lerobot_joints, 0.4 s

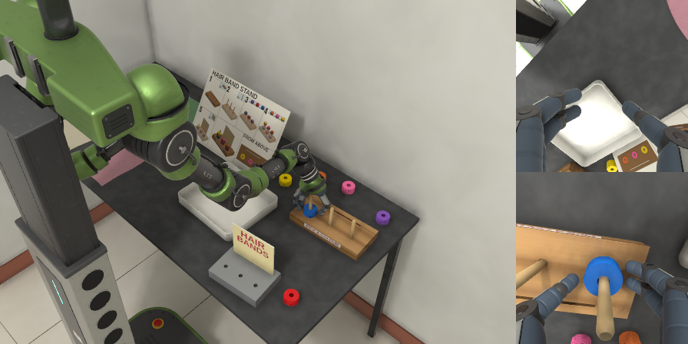R joints -7 27 51 -41 -74 -90, 633 -222 843, 0 0 -100, -30 95 0, 57, tips 0 -38 145, 12 37 147, -12 37 146. L joints -17 -20 132 -34 -91 -125, 360 202 993, 0 0 -100, 71 71 0, 50, tips 0 34 145, 12 -33 146, -12 -33 146. Torso joints 746. Base. Camera -394 -983 2214, 52 51 -69, 70 -71 0
{"right_j1.pos": -7.1, "right_j2.pos": 27.2, "right_j3.pos": 51.3, "right_j4.pos": -41.2, "right_j5.pos": -74.2, "right_j6.pos": -90.4, "right_grip.pos": 45, "right_thumb_x.pos": 0.0, "right_thumb_y.pos": -37.6, "right_thumb_z.pos": 145.1, "right_index_x.pos": 11.5, "right_index_y.pos": 36.8, "right_index_z.pos": 146.6, "right_middle_x.pos": -11.5, "right_middle_y.pos": 36.6, "right_middle_z.pos": 146.3, "left_j1.pos": -16.8, "left_j2.pos": -20.0, "left_j3.pos": 132.2, "left_j4.pos": -34.4, "left_j5.pos": -90.6, "left_j6.pos": -125.1, "left_grip.pos": 40, "left_thumb_x.pos": 0.0, "left_thumb_y.pos": 34.0, "left_thumb_z.pos": 145.0, "left_index_x.pos": 11.5, "left_index_y.pos": -33.1, "left_index_z.pos": 146.4, "left_middle_x.pos": -11.5, "left_middle_y.pos": -33.1, "left_middle_z.pos": 146.4, "t1.pos": 746.3, "forward.pos": 0.0, "left.pos": 0.0, "turn_left.pos": 0.0}

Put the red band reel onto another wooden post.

{"right_j1.pos": -7.1, "right_j2.pos": 24.7, "right_j3.pos": 64.6, "right_j4.pos": -39.7, "right_j5.pos": -82.4, "right_j6.pos": -97.5, "right_grip.pos": 46, "right_thumb_x.pos": 0.0, "right_thumb_y.pos": -37.8, "right_thumb_z.pos": 145.1, "right_index_x.pos": 11.5, "right_index_y.pos": 37.2, "right_index_z.pos": 146.7, "right_middle_x.pos": -11.5, "right_middle_y.pos": 36.9, "right_middle_z.pos": 146.3, "left_j1.pos": -16.8, "left_j2.pos": -20.0, "left_j3.pos": 132.2, "left_j4.pos": -34.4, "left_j5.pos": -90.6, "left_j6.pos": -125.1, "left_grip.pos": 39, "left_thumb_x.pos": 0.0, "left_thumb_y.pos": 34.4, "left_thumb_z.pos": 144.8, "left_index_x.pos": 11.5, "left_index_y.pos": -32.8, "left_index_z.pos": 146.3, "left_middle_x.pos": -11.5, "left_middle_y.pos": -32.8, "left_middle_z.pos": 146.3, "t1.pos": 746.3, "forward.pos": 0.0, "left.pos": 0.0, "turn_left.pos": 0.0}
